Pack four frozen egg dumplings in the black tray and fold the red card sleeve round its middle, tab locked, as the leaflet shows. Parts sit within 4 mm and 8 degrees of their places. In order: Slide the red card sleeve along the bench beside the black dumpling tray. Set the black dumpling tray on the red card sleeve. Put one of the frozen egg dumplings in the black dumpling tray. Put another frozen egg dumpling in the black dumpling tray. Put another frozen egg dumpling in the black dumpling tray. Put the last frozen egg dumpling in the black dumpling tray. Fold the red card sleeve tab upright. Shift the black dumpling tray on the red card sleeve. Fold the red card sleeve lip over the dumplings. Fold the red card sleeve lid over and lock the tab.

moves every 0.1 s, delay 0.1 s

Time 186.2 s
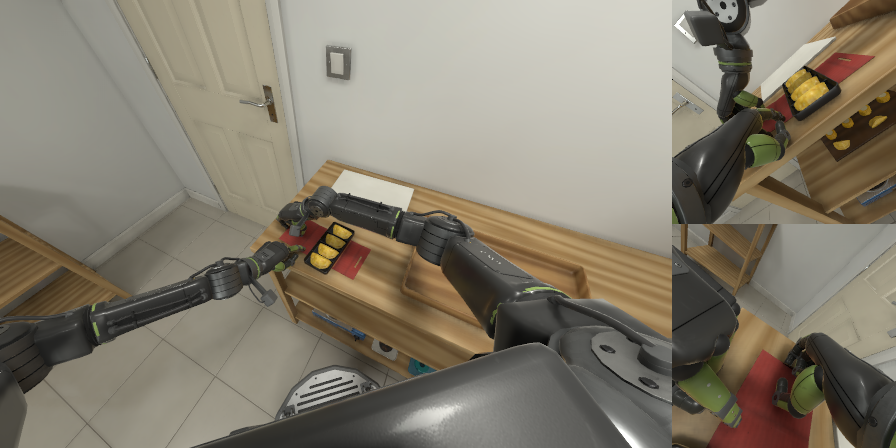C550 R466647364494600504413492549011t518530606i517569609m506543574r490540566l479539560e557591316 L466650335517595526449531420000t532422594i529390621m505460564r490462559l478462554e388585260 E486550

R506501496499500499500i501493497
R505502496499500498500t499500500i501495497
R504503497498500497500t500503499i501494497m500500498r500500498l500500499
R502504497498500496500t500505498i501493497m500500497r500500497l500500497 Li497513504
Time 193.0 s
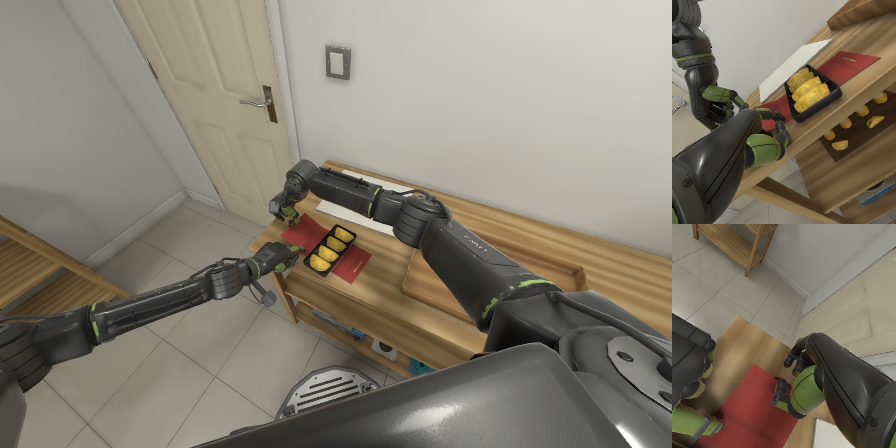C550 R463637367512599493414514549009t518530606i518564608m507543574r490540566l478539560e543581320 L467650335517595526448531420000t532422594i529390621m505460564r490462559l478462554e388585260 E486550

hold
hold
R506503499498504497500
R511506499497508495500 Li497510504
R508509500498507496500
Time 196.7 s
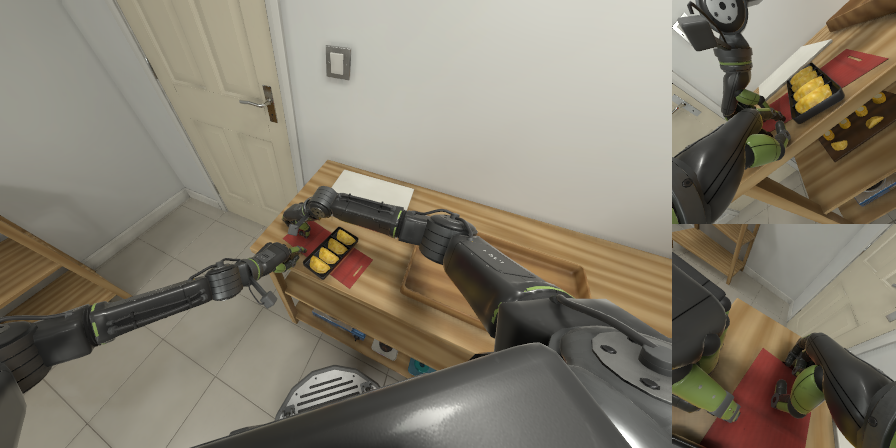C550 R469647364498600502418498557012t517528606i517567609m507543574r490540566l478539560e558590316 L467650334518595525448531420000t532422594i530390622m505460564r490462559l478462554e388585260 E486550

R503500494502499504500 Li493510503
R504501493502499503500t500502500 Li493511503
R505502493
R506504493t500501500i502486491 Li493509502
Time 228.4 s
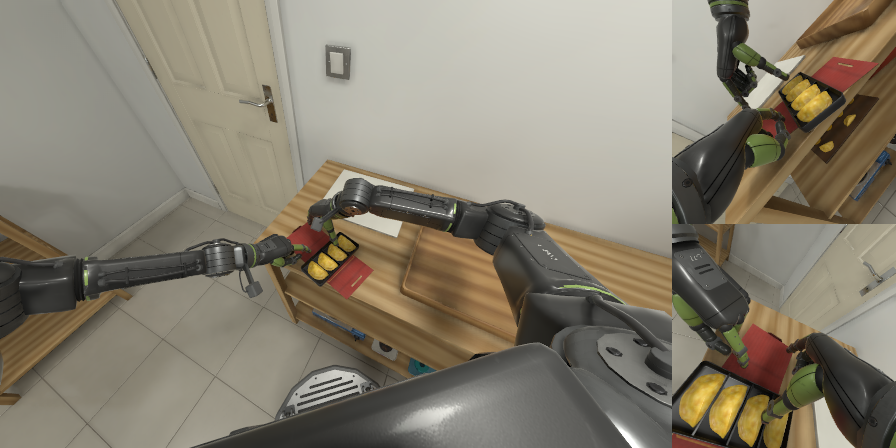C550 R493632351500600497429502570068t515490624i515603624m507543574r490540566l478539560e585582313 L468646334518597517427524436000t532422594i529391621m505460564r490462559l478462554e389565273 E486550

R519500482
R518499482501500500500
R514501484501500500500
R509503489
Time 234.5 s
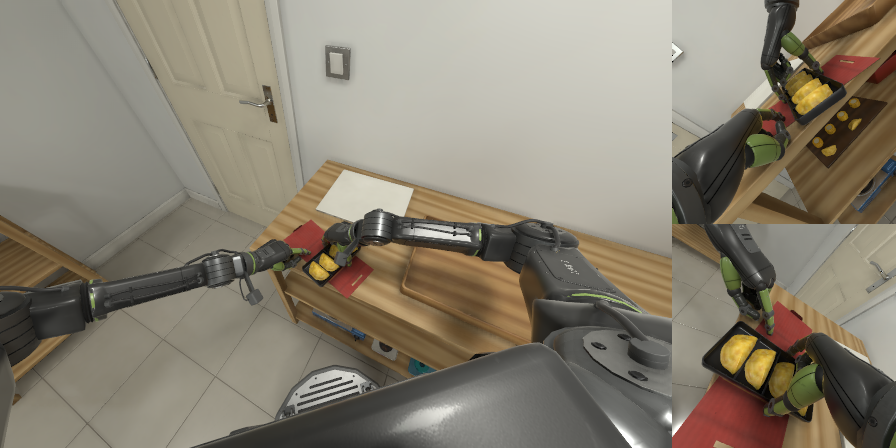C550 R502643341500600500425500567056t515498625i515593626m507545562r490543556l478542551e594585307 L468650334523595521432532434000t532422594i529390621m505460564r490462559l478462554e387575267 E486550

hold
Rt500505500i501495500
Rt500502500i500498500
Rt500499500i500501500
Rt500497500i500503501
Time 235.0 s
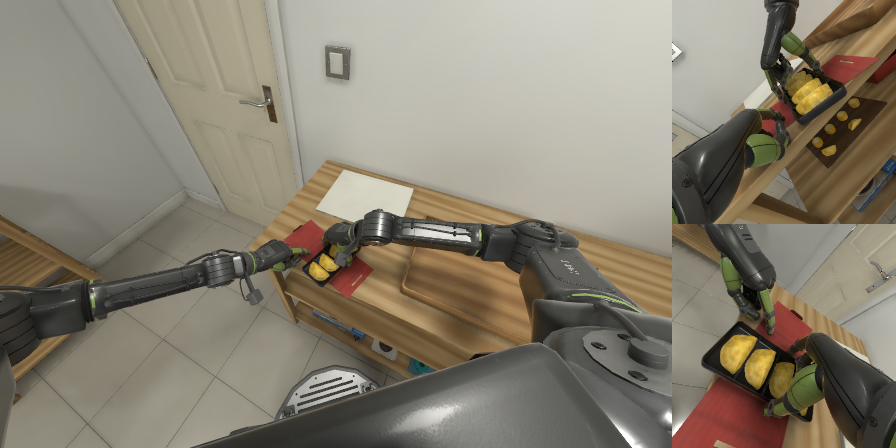C550 R502643341500600500425500567057t515497625i515594626m507545562r490543556l478542551e594585307 L468650334523595521431531434000t532422594i528390621m505460564r490462559l478462554e387575267 E486550

Rt500496499i500504500 Li498518505
hold
Rt500499500
Ri500503499
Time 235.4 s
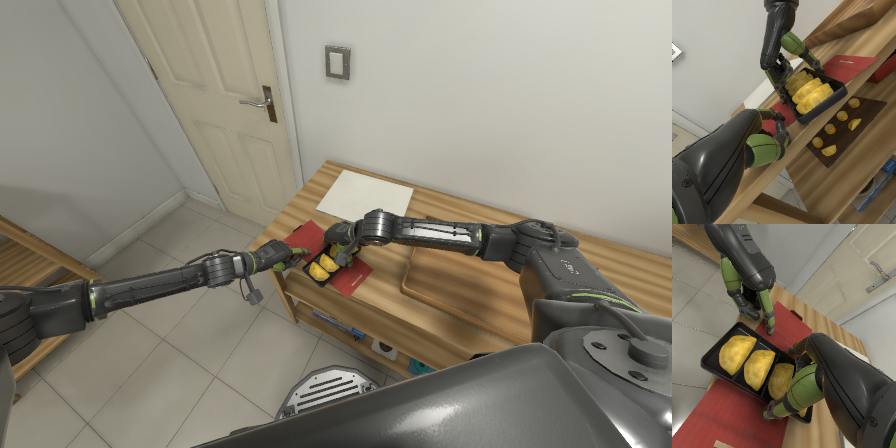C550 R502643341500600500425500567062t515493624i515595627m507545562r490543556l478542551e594585307 L468650334523595521431531434000t532422594i529390621m505460564r490462559l478462554e388575267 E486550

Rt500501501
Ri499505499 Li498519505
R500499499t500503501
R500493499i499505499
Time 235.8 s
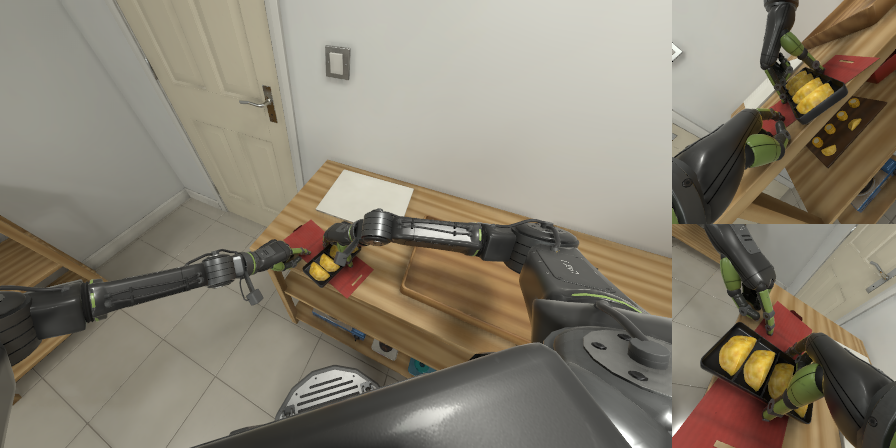C550 R502643341500600500425500567063t515494625i514597626m507545562r490543556l478542551e594585307 L468650334523595521431531434000t532422594i529390621m505460564r490462559l478462554e387575267 E486550

R500486500t500504501i500501500
R500481500i500499500
R500480499t500502499i501497500m500498512r501497510l501497509
R500486499t500507499i501492500
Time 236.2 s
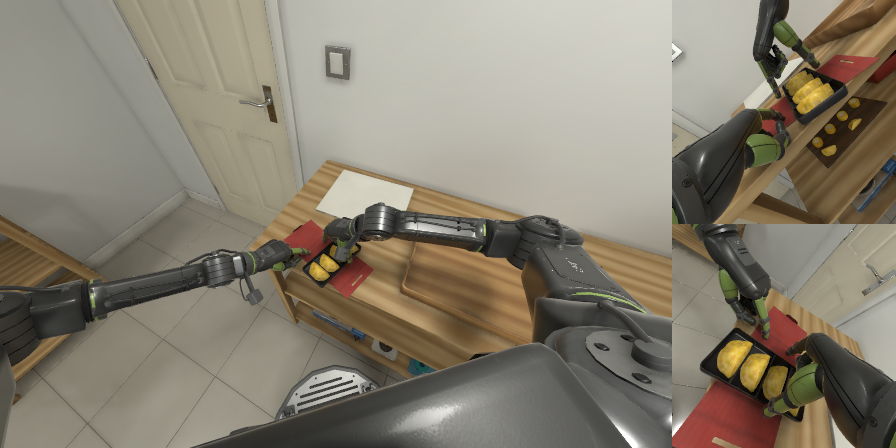C550 R502637341500600500426500567059t515497626i514596626m507545562r490543556l478542551e595583307 L468650334523595521431531434000t532422594i529390621m505460564r490462559l478462554e388575267 E486550

R500493498t500506498r500498509
R502497496t500507495i500497498
R504498494500501501500t500508489i500495490
R505499492499501502500t501511483i500491485
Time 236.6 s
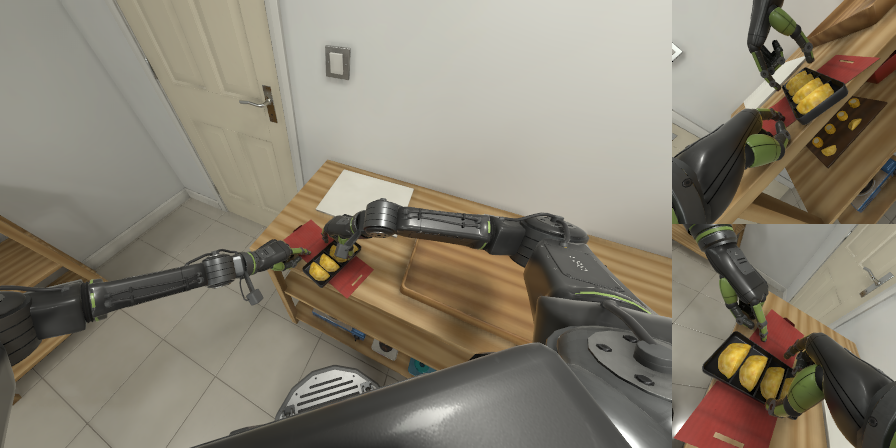C550 R503634340499600500426499567043t515507621i515588624m507543574r490540566l479539560e596582307 L468650334523595521432531434000t532422594i529390621m505460564r490462559l478462554e388575267 E486550

R506500490499500503500t501510486i501490483
R506500489499500503500t501511492i501490490 Li498519504
R506500490499500502500t501511497i502490496
R506499489499500502500t501512499i501490499
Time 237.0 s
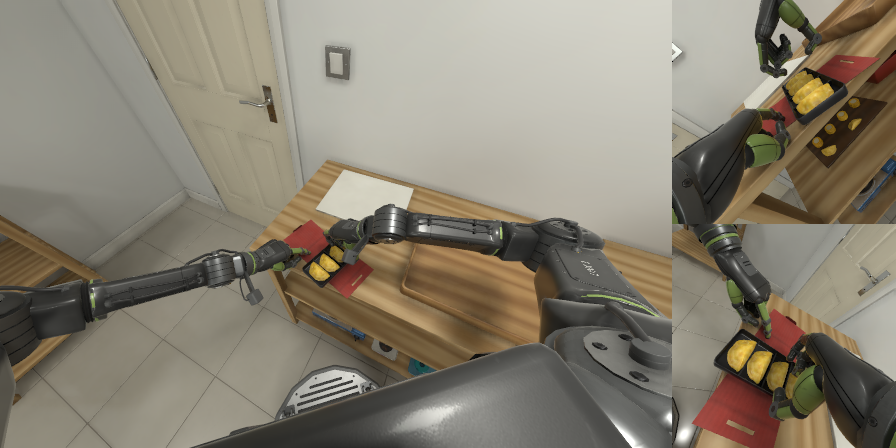C550 R505634336495600499426498567023t517521607i516574608m507543574r490540566l479539560e600582304 L468650335523595521432531434000t532422594i529390621m505460564r490462559l478462554e387575268 E486550

R507499489500500503500t500502500i500499499 Li498519505
R506499489500500503500t500499499i500498498m500500499r500500498l500501499 Li498520505
R506500490499500502500t501502500i501495500m500501500r501500500l500501500
R506500490499500502500t500496500i501497500r501500500 Li498519505
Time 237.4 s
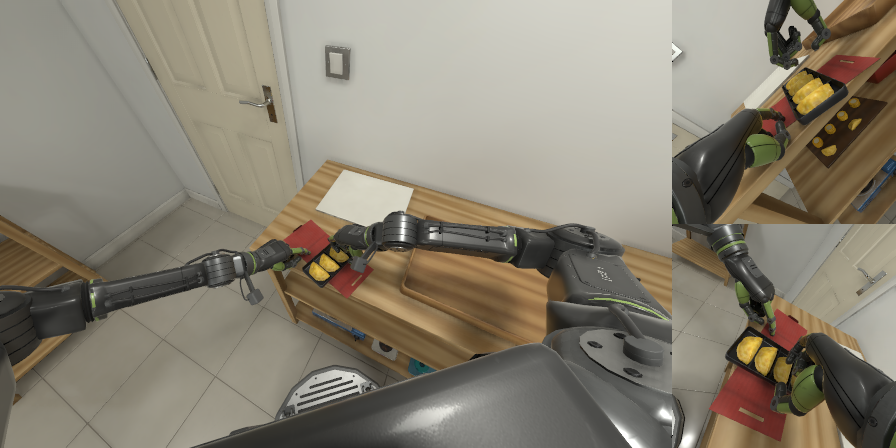C550 R508634331492600498426495567016t517525606i517569607m507543574r490540565l478539559e605581300 L468650335523595521432531434000t532422594i529391621m505460564r490462559l478462554e387575268 E486550

R506500490499501503500t500500499i501495499m500500498r500500499l501500499
R506499489t500501500i499500500m500500501r499500500l500499500
R506499489500500502500t500504499i500498500m500499500
R506499489500500503500t500503500i500499501m500500501r500500501l500500501
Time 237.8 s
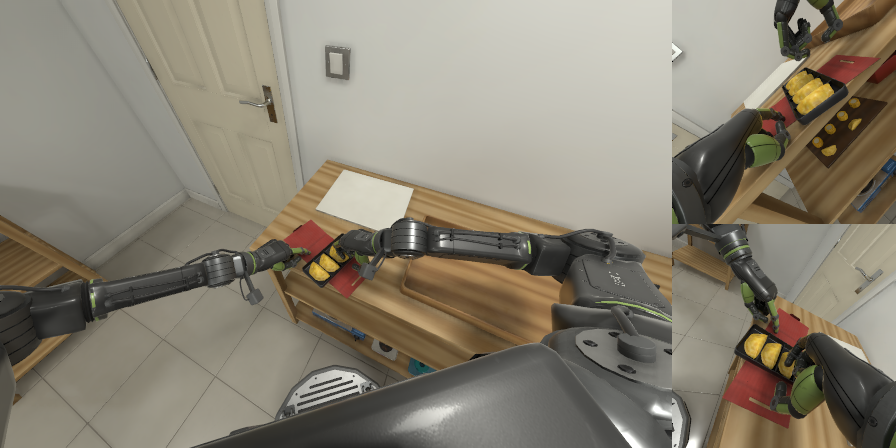C550 R510634327488599497427493568013t517526606i517566607m507543574r490540565l478539559e609580296 L468650335523595521432531434000t532422594i529390621m505460564r490462559l478462554e387575268 E486550

R506499490499500503500t500501500
R506500489499500503500t500503499i500497499m500500499r500500499l501501499
R506500490499500502500t500501500i500499500m500500501r500500501l501500500
R506500490499500502500t500503499i500497499m500500499r500500499l500500499
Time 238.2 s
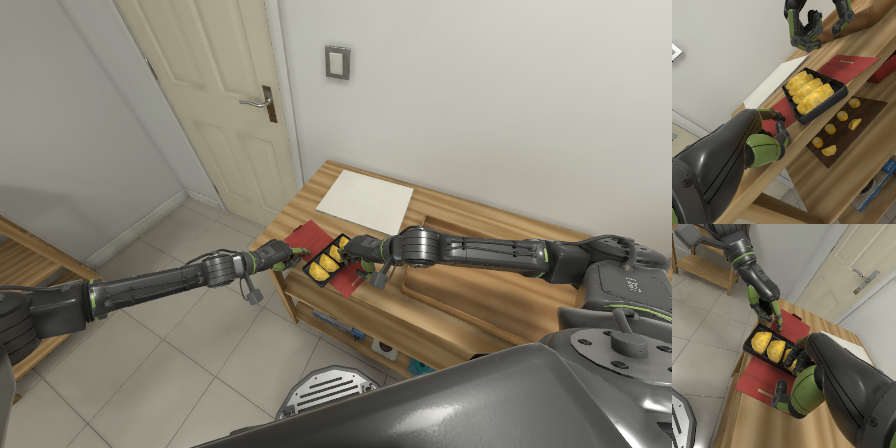C550 R513634322484599496427491568009t517529605i518563607m507543573r490540565l479539559e613578292 L468650335523595521432531434000t532422594i529390621m505460564r490462559l478462554e387575268 E486550

R505499490500500503500t501500501i500501501m500500501r500500501l500500501
R506501490500500502500
R505504491499500502500t500499501
R504515493e503500495
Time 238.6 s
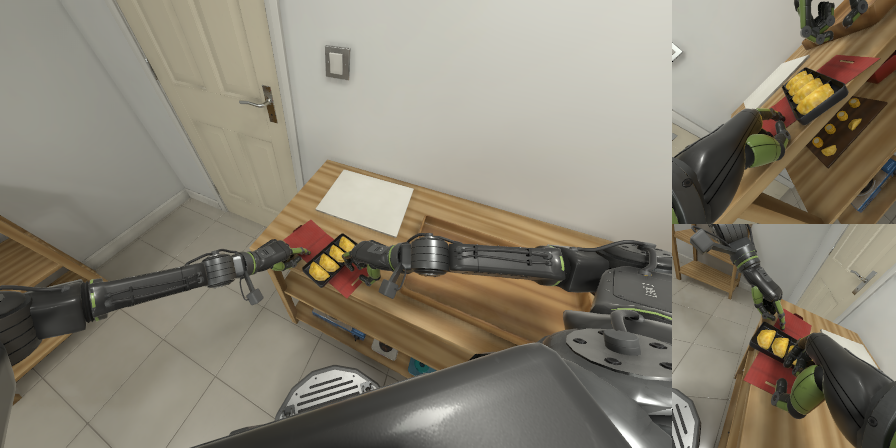C550 R515635319481598496428489568009t518529606i518564608m507543574r490540566l479539560e616577289 L468650335523595521432531434000t532422594i529390621m505460564r490462559l478462554e387575268 E486550

R502523496 Li497518505
R500522498500500501500
R499515499
R500507500
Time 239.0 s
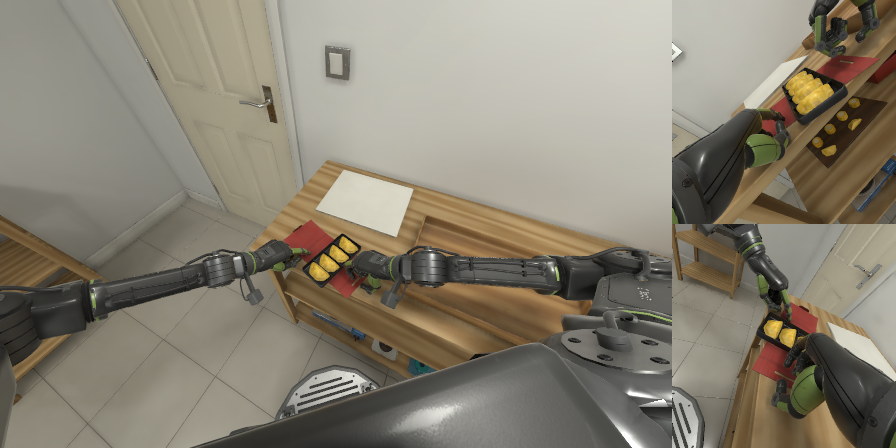C550 R516644317479598495428488569010t517529606i518564608m507543574r490540566l479539560e616580287 L468650335523595521432531434000t532422594i528390621m505460564r490462559l478462554e387576268 E486550

R500502500
Li498519505
hold
Li499519505
R500501500
R500503501
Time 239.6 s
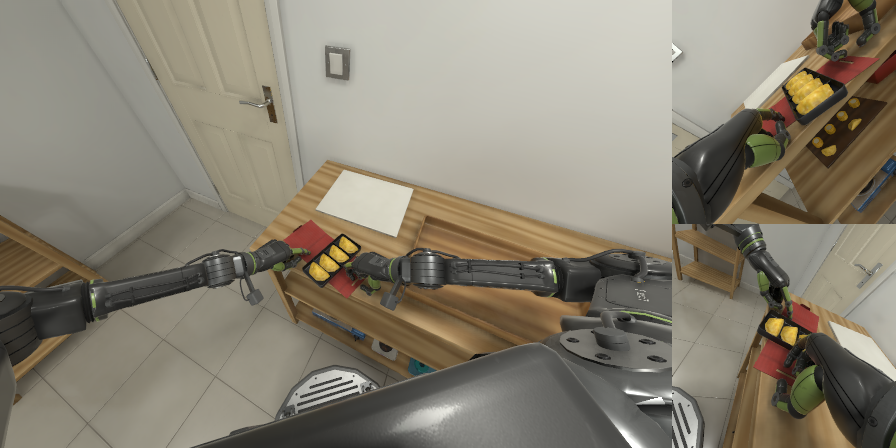C550 R516645317479598495428488569010t517529606i518564608m507543574r490540566l479539560e616580287 L468650335523595521431531434000t532422594i528390621m505460564r490462559l478462554e387576268 E486550

R500505501
R499504500500501500500
R499504500
R500504500
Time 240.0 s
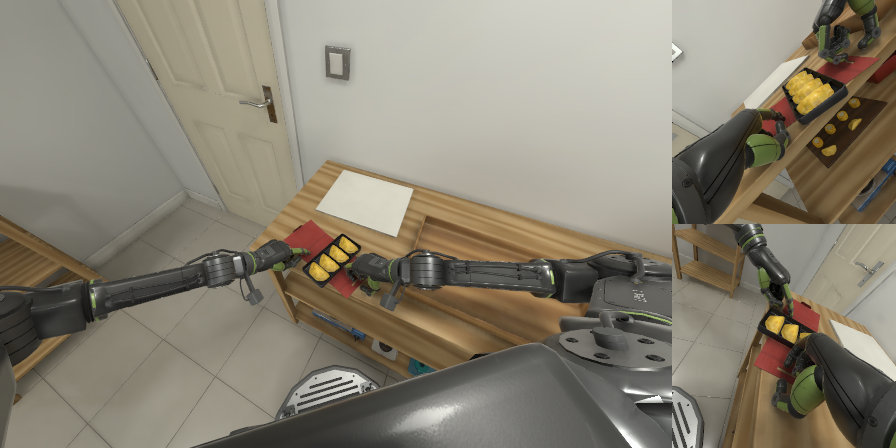C550 R516647318479598496429488569010t517529606i518564608m507543574r490540566l479539560e615581287 L468650335523595521432531434000t532422594i529390622m505460564r490462559l478462554e387576268 E486550

R500504500
R499503499 Li498518504
R500499500
R500499500
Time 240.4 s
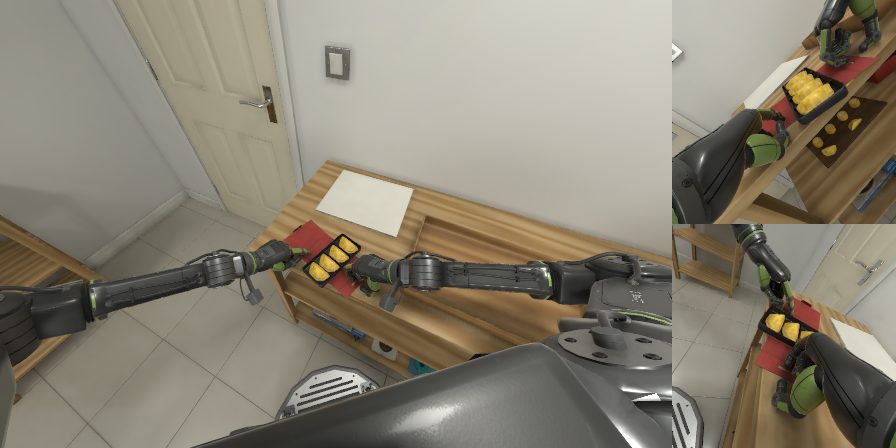C550 R516648318479598496429488569009t517529606i518564608m507543574r490540566l479539560e615582287 L468650335523595521432531434000t532422594i529390621m505460564r490462559l478462554e387576268 E486550

hold
hold
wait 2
R497500500
R495500502
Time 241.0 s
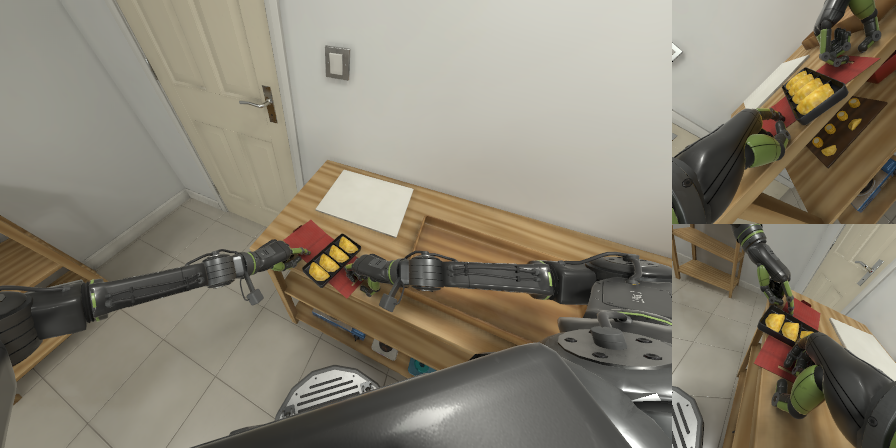C550 R516648318479598496429488569010t517529606i518564608m507543574r490540566l479539560e615582287 L468650335523595521432531434000t532422594i529390621m505460564r490462559l478462554e387576268 E486550

R495500503t501500501 Li498517505
R496500503500500499500
R497500501
hold
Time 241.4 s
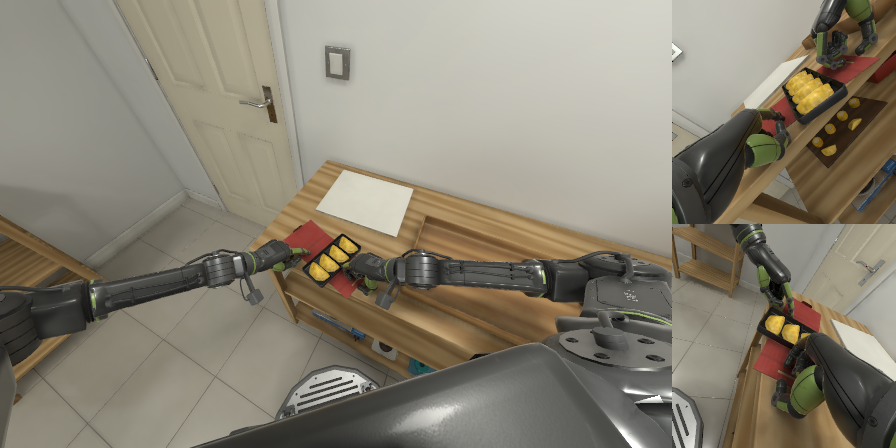C550 R515648319480598495429489569010t518529607i518564608m507543574r490540566l479539560e614583288 L468650335523595521432531434000t532422594i529390621m505460564r490462559l478462554e387576268 E486550

Rt500501500
hold
Li499518505
R498500501
hold
R498500502
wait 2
R498499501t500502499
R498497501 Li499518504
R498494501
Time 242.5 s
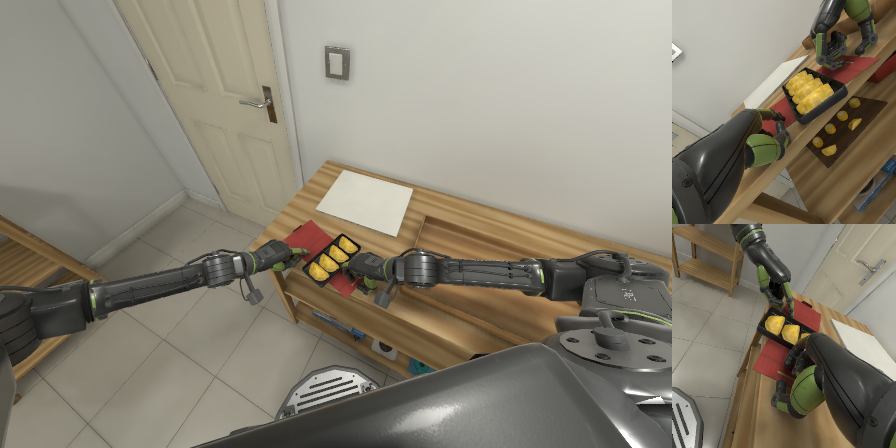C550 R514647319480598495429489569010t518528607i518564608m507543574r490540566l479539560e613583289 L468650335523595521432531434000t532422594i529390621m505460564r490462559l478462554e387576268 E486550

R497491501t500503499
R497489502
R496488503
R496489503t500503498
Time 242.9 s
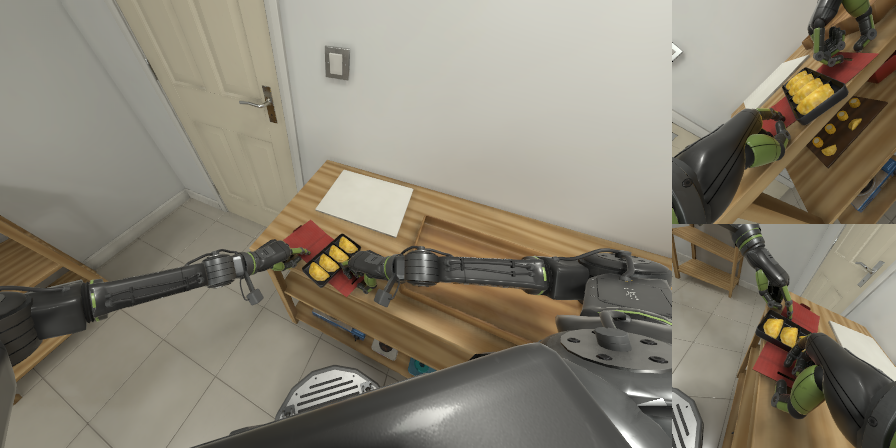C550 R514644319480598495429489569011t517528607i518564608m507543574r490540566l479539560e613581289 L468650335523595521432531434000t532422594i529391621m505460564r490462559l478462554e387576268 E486550

R496490503t500504498
R499495500
R502500498 Li498517505
R504507495t500501499
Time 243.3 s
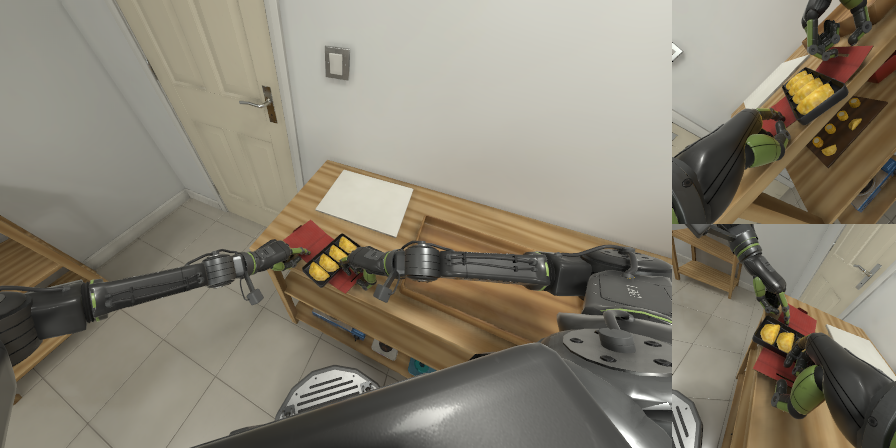C550 R514642320480598495429489569008t517531606i518564608m507543574r490540566l479539560e614581289 L468650335523595521432531434000t532422594i529390621m505460564r490462559l478462554e387576268 E486550

R505512494t500499501
R503513496t500498501
R501511499
R500506500
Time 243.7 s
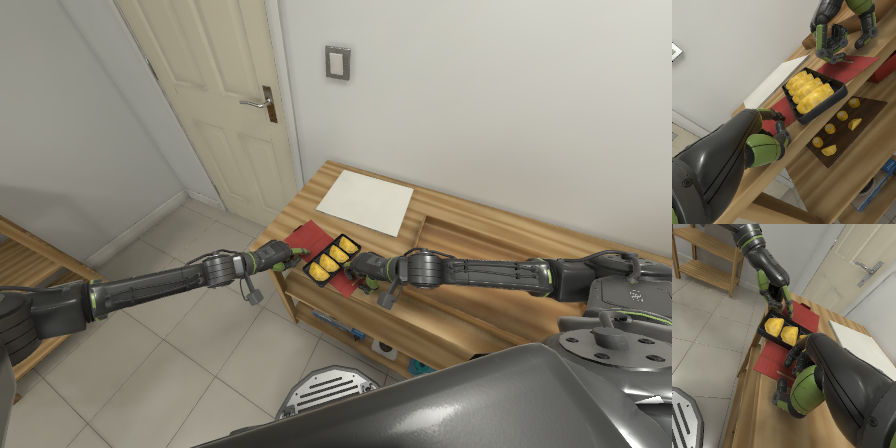C550 R515647318480598495429488569009t517530606i518564608m507543574r490540566l479539560e614582287 L468650335523595521432531434000t532422594i529390621m505460564r490462559l478462554e387576268 E486550

Li498518505
hold
hold
R498500501 Li498519504
R496500503
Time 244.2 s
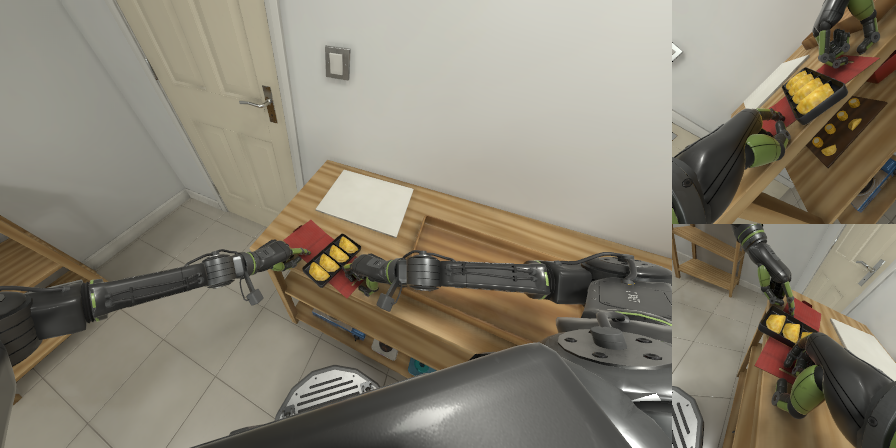C550 R515648318480598495429488569009t517530606i518564608m507543574r490540566l479539560e614583287 L468650335523595521432531434000t532422594i529390621m505460564r490462559l478462554e387576268 E486550

R496500504
R497500503
R497500502501499500500
L497510497
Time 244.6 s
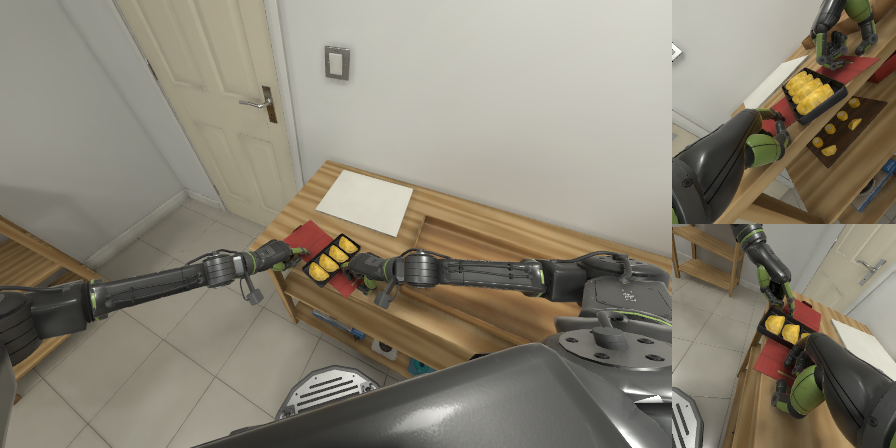C550 R514648319480598495428489569010t518529607i518564608m507543574r490540566l479539560e613583288 L468650335523595521432531434000t532422594i528391621m505460564r490462559l478462554e387576268 E486550

hold
Li499518505
hold
R498499502
R498497502 Li499518505
R497494502
R497491502
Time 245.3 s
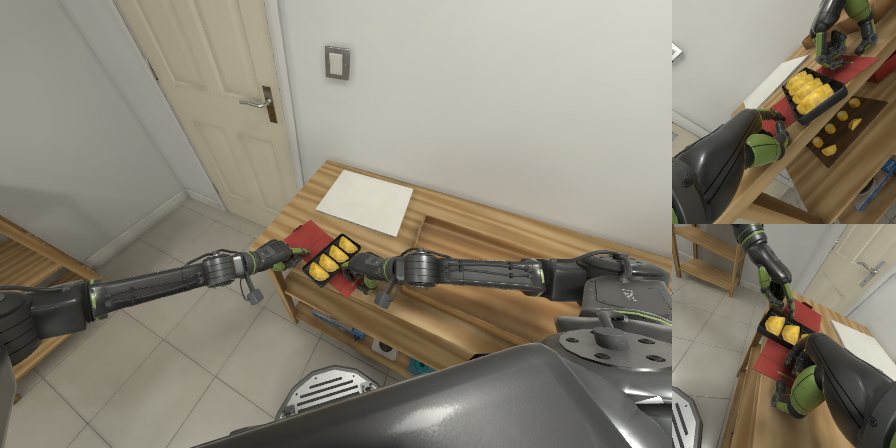C550 R514647319480598496428489568011t518528608i518564608m507543574r490540566l479539560e613583288 L468650335523595521432531434000t532422594i529390621m505460564r490462559l478462554e387575268 E486550

R497489502t500502498
R496489503
R495489504t500503497
R495489504t499503498
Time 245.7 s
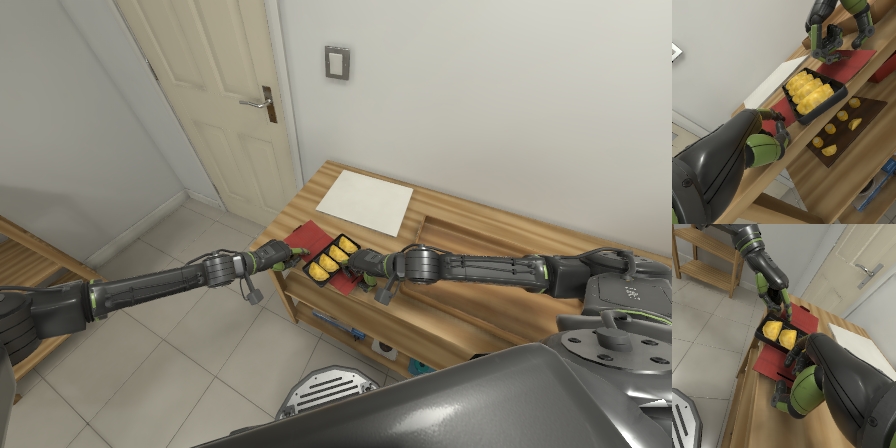C550 R513643320480598496428488569011t518528607i518564608m507543574r490540566l479539560e613581289 L468650335523595521432531434000t532422594i529390622m505460564r490462559l478462554e387576268 E486550

R496493503t499504498
Li499517504
hold
hold
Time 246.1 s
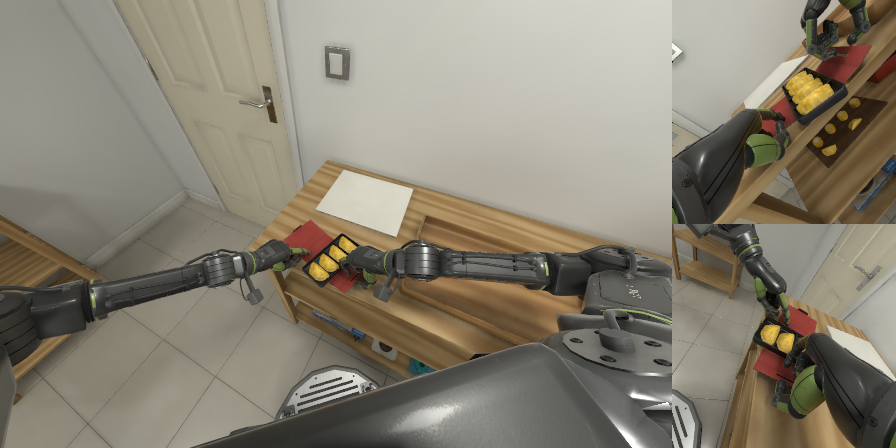C550 R513641320480598496428488568010t517528606i518564608m507543574r490540566l479539560e613581290 L468650335523595521432531434000t532422594i529390621m505460564r490462559l478462554e387576268 E486550

R496496503t500504498
R496494504
R495494504
R496496503
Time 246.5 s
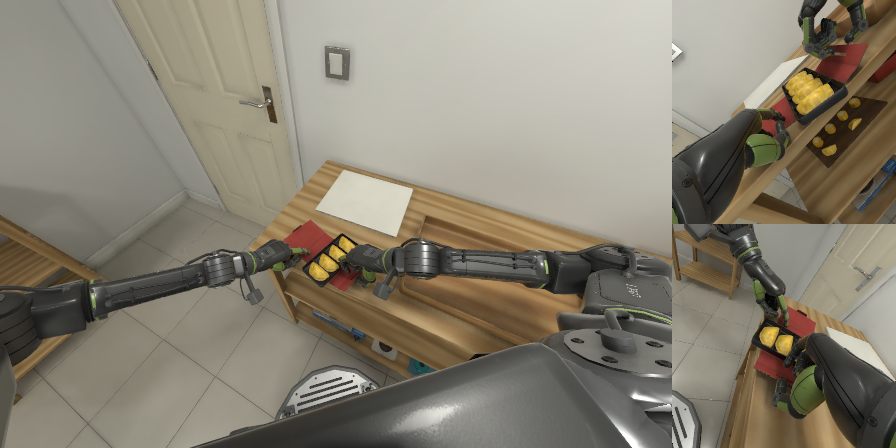C550 R512640321480598496428488568009t517530605i518564608m507543574r490540566l479539560e613581291 L468650335523595521432531434000t532422594i529390621m505460564r490462559l478462554e387576268 E486550

R499499500
R503502496t500501501
R507505493t500498502
R507508493
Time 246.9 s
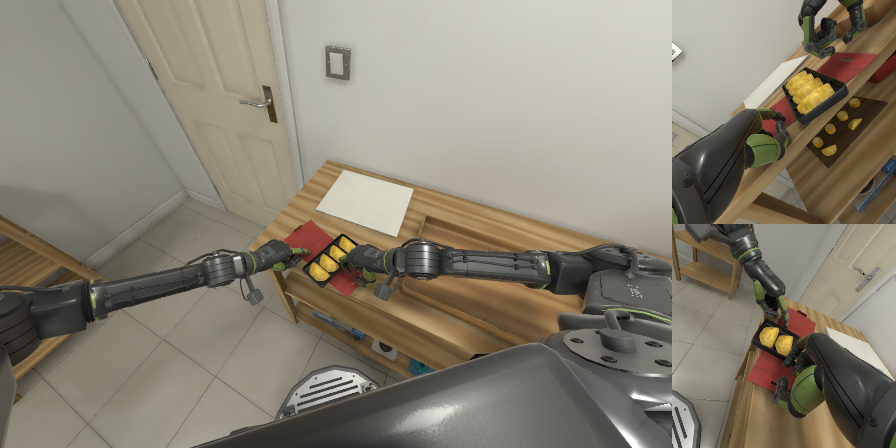C550 R514641319480598496428488568007t517532606i518564608m507543574r490540566l479539560e614580289 L468650335523595521432531434000t532422594i529390621m505460564r490462559l478462554e388575267 E486550

R505512495t500498501
R503514497
R501513498
R500510499 Li498517505
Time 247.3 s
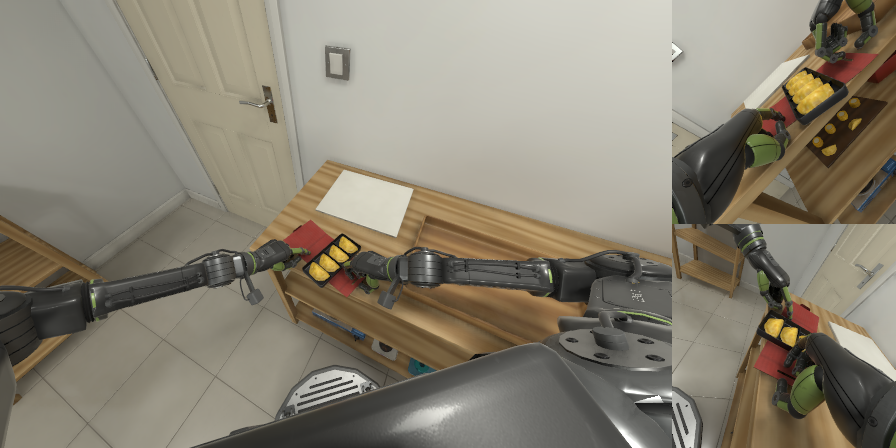C550 R515646318480598496428488568009t517530606i518564608m507543574r490540566l479539560e615582287 L468650335523595521432531434000t532422594i529390621m505460564r490462559l478462554e387575268 E486550

R499505500
hold
hold
R499500501t500499500
R497499502
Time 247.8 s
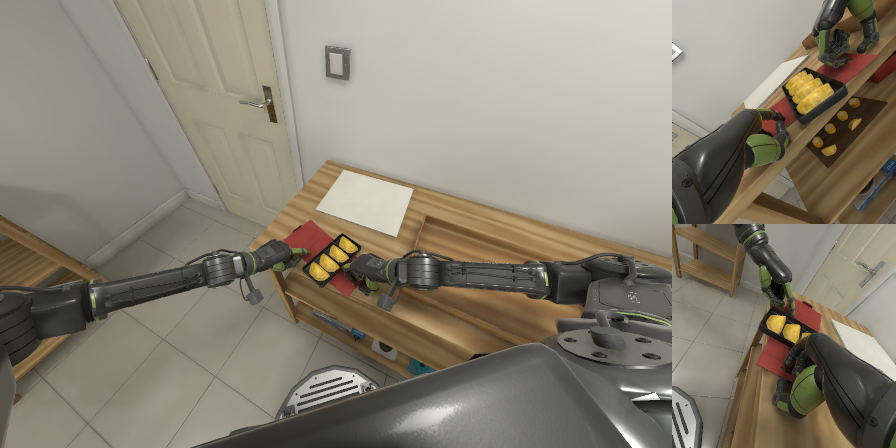C550 R515648318480598496428488568009t517530606i518564608m507543574r490540566l479539560e614583287 L468650335523595521432531434000t532422594i529390621m505460564r490462559l478462554e387575268 E486550

R497499503
R497499502
R498498501
R499496501
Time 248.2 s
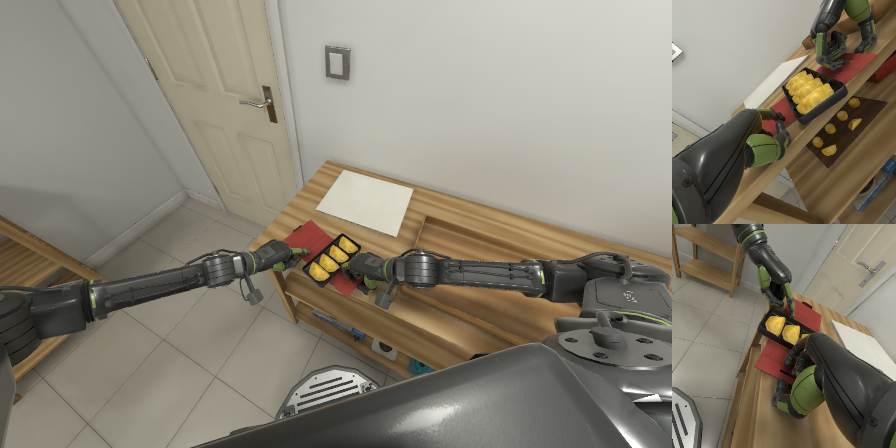C550 R514647319480598496428488568010t517529607i518564608m507543574r490540566l479539560e613583288 L468650335523595521432531434000t532422594i529390621m505460564r490462559l478462554e387575268 E486550

R499494501 Li498517504
R498492501t501501500
R497491501
R495490500
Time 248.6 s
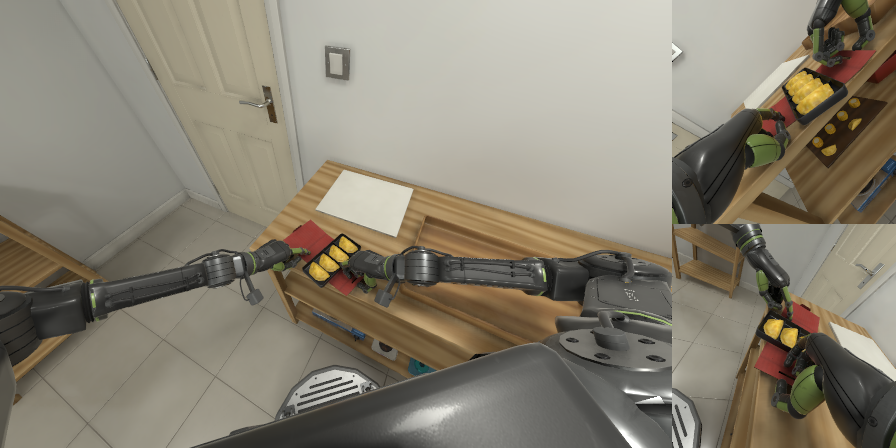C550 R514644320480598496428488568010t518528607i518564608m507543574r490540566l479539560e613582288 L468650335523595521432531434000t532422594i528390621m505460564r490462559l478462554e387576268 E486550

R495490501500500499500t500502499e496497507
R494491502500500497500e495497510
R494493504499500494500
R494495504497499491500
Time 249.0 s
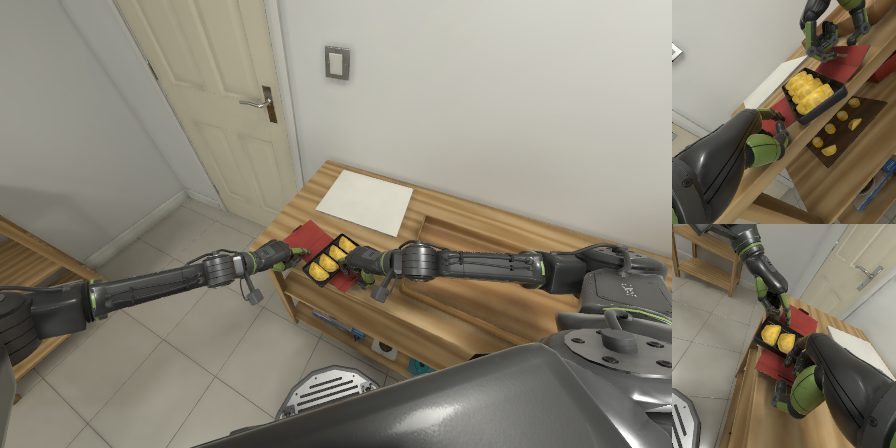C550 R512641320484599495428492569010t518529607i518564608m507543574r490540566l479539560e611581292 L468650335523595521432531434000t532422594i528390621m505460564r490462559l478462554e387576268 E486550

R493496505497498490500
R492497505497499490500
R492499505497499489500
R493500505497499489500t500502499 Li499517505
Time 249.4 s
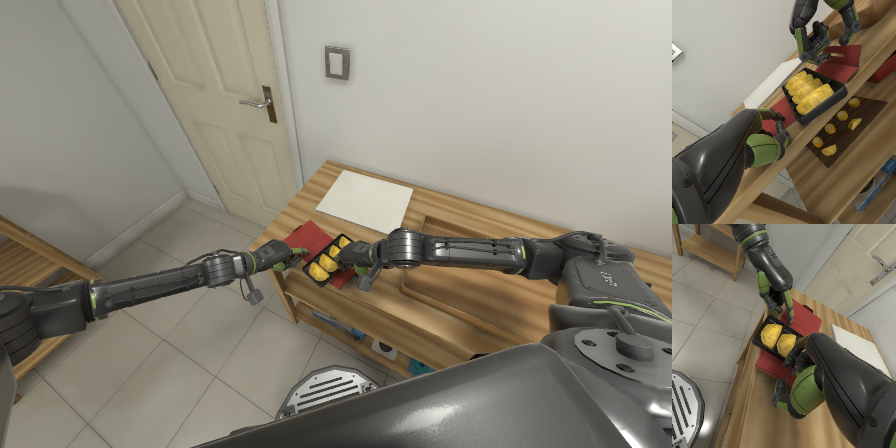C550 R510640322499600491426505567010t517529606i518564608m507543574r490540566l479539560e604582300 L468650335523595521432531434000t532422594i528390621m505460564r490462559l478462554e387576268 E486550

R494501504497500490500
R495502503497500490500t500502499
R496502503499500493500
R497501502501500496500t500502500
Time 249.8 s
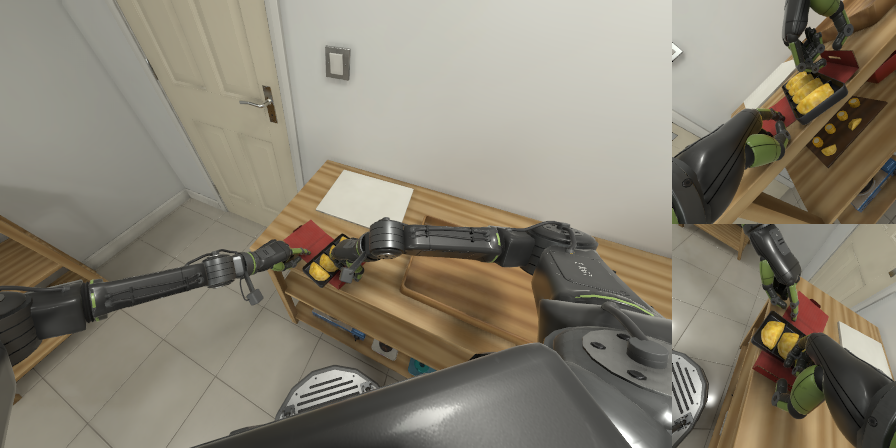C550 R509640324512599488427517566009t517530606i518564608m507543574r490540566l479539560e597583305 L468650335523595521432531434000t532422594i529390621m505460564r490462559l478462554e388575268 E486550

hold
hold
Rt500501500
hold
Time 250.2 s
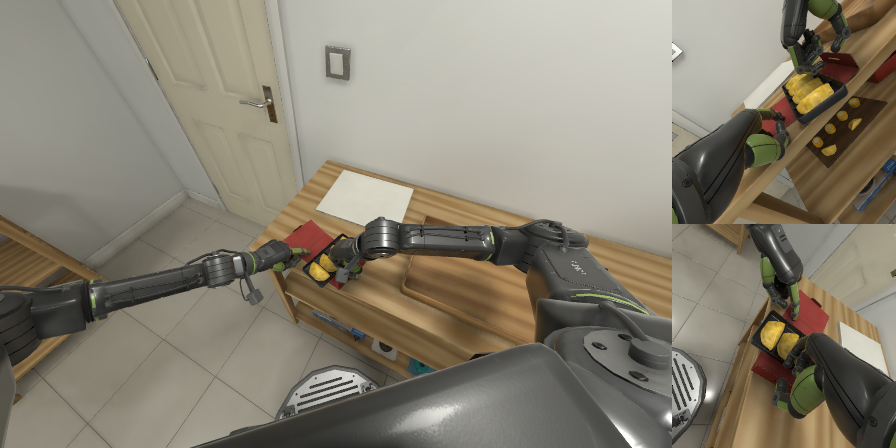C550 R509640324513598488428518567009t517530606i518564608m507543574r490540566l479539560e596584306 L468650335523595521432531434000t532422594i529390621m505460564r490462559l478462554e388575268 E486550

hold
R504500496501500502500 Li498518504
R508501492502500503500
R512503490503500503500t501500500
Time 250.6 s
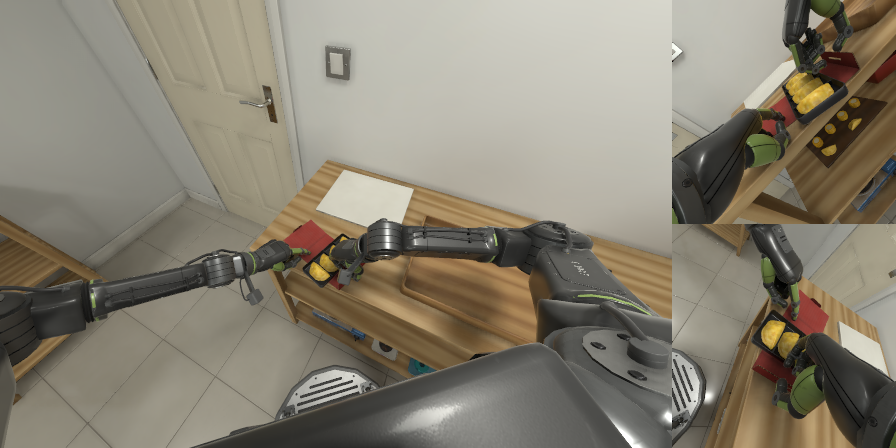C550 R510640322511599490427515567009t517530606i518564608m507543574r490540566l479539560e599584304 L468650335523595521432531434000t532422594i529390621m505460564r490462559l478462554e388575267 E486550

R513505490
R509507493502500502500
R503508497503500503500t500499500
R498506501
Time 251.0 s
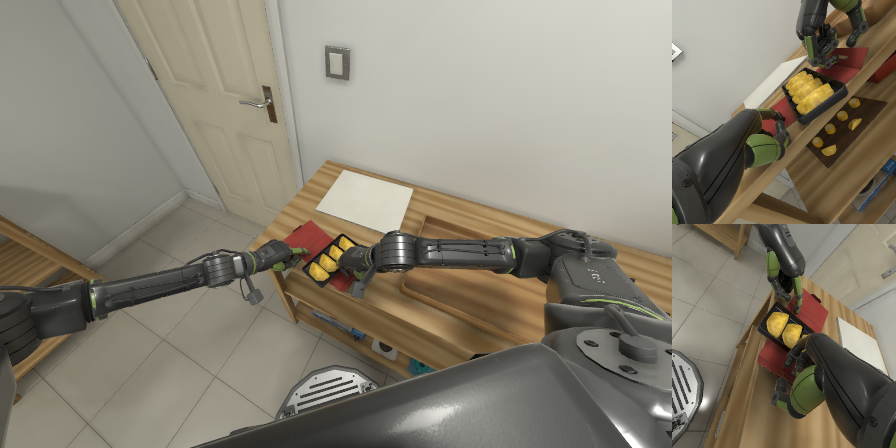C550 R514644320507600494427510567009t518530606i518564608m507543574r490540566l479539560e604584299 L468650335523595521432531434000t532422594i529390621m505460564r490462559l478462554e387575268 E486550

R495502504
R494498505499500499500t499500500 Li498517505
R494496505
R494495505
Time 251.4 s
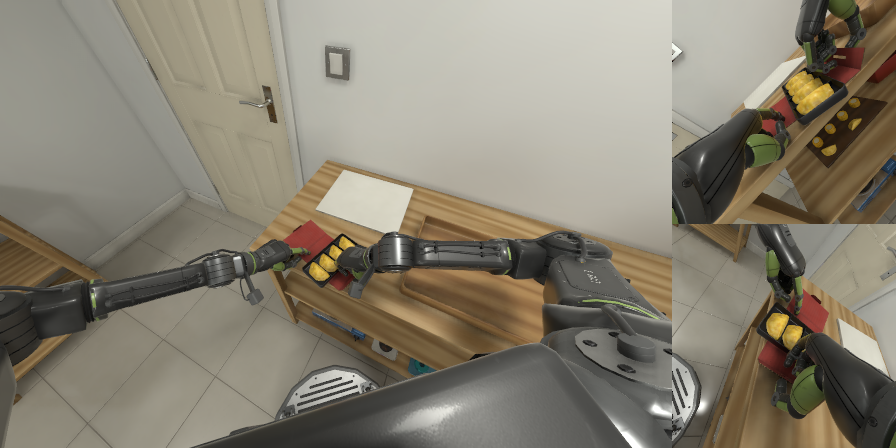C550 R512644322508599493427510567010t518529606i518564608m507543574r490540566l479539560e602585301 L468650335523595521432531434000t532422594i529390621m505460564r490462559l478462554e388575268 E486550

R494496505
R494497505
R494497505
R495496505
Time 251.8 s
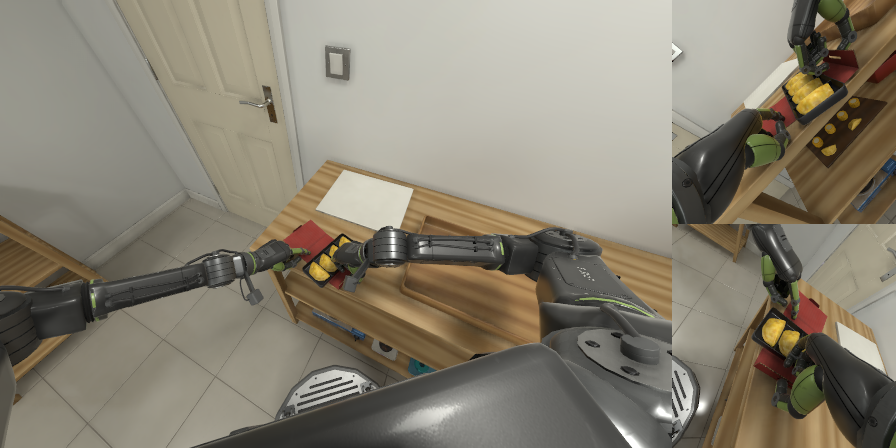C550 R509642324508599493427510567010t517529606i518564608m507543574r490540566l479539560e600585303 L468650335523595521432531434000t532422594i529390621m505460564r490462559l478462554e387575268 E486550

R494495504
R493493504502500502500
R492491504505500505500t500501500
R491491505508500508500
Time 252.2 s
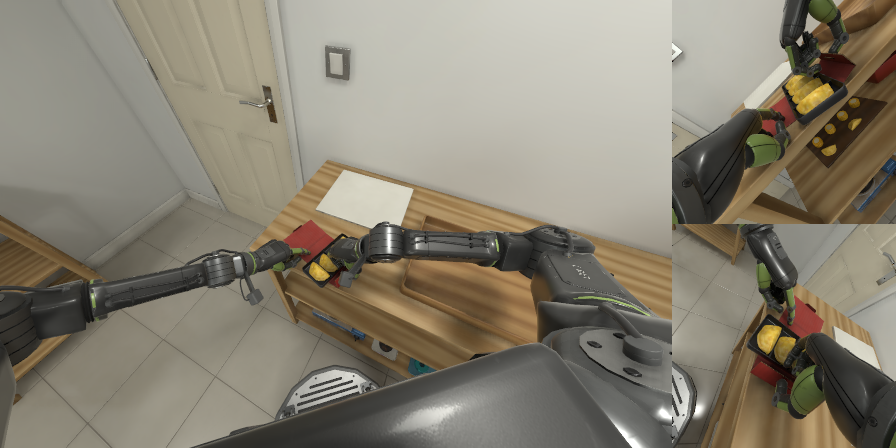C550 R507640326506600495427507567010t517529607i518564608m507543574r490540566l479539560e598585303 L468650335523595521432531434000t532422594i529390621m505460564r490462559l478462554e388575268 E486550

R491492506509500510500 Li499518505
R491494507509500510500
R491497507509500510500t501501499
R492499506509500510500
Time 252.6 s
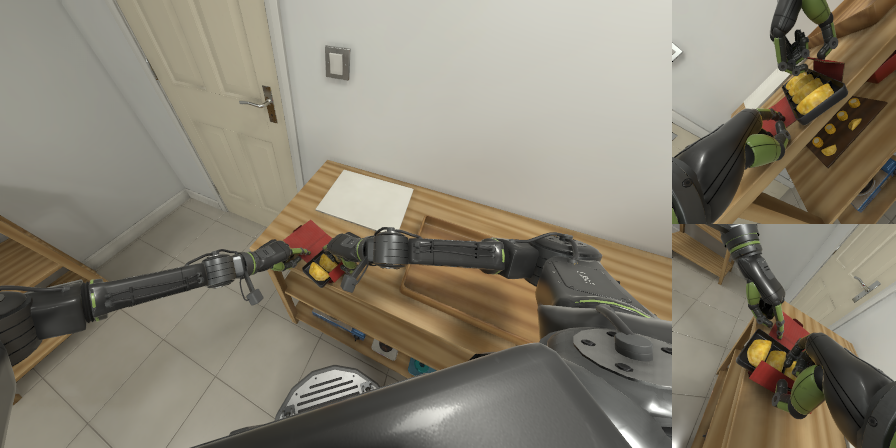C550 R502637330490599510427486567010t517529607i518564608m507543574r490540566l479539560e601588299 L468650335523595521432531434000t532422594i529390621m505460564r490462559l478462554e387575268 E486550

R493501505508500509500
R495501503506500506500t502501500e502504495
R497503502503500503500t502500501e501502498
Li498518504
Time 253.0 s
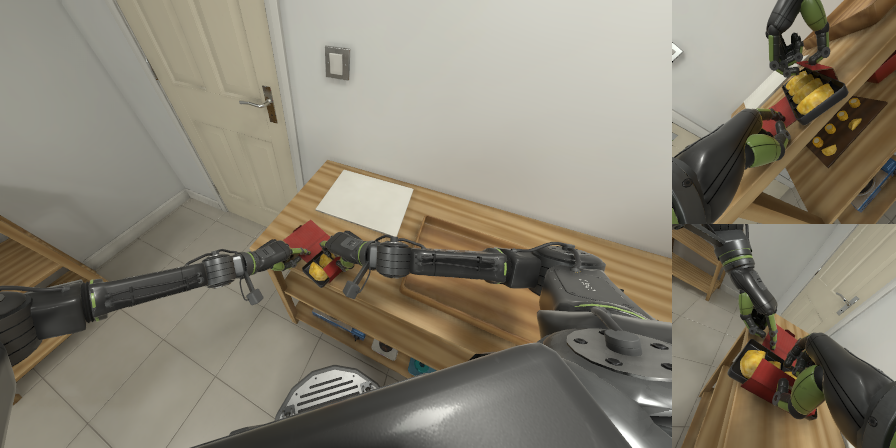C550 R500637332480596519429473565008t517531605i518564608m507543574r490540566l479539560e602589297 L468650335523595521432531434000t532422594i529390622m505460564r490462559l478462554e387575268 E486550

Rt502498502
hold
hold
Rt501498502
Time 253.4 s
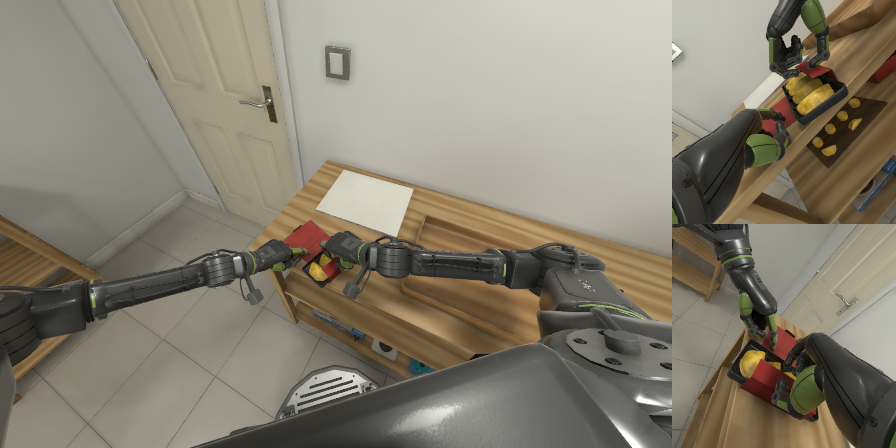C550 R499637332480596519429472565008t518531606i518564608m507543574r490540566l479539560e602590297 L468650335523595521432531434000t532422594i529391621m505460564r490462559l478462554e387575268 E486550

Rt501497502 L498508497
L498503497i498517505
L497495496
L494484493
